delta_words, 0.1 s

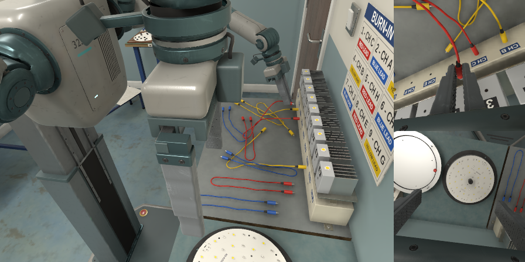R -13 246 215, 0 100 0, 21 0 98, 128. L 316 577 879, 34 91 -24, 56 0 83, 11. Base. Camera 720, -6 62 78, 100 9 0

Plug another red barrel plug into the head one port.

R right 0 L right 8 up 9 away 72 ccw 8 close 11 B500500500
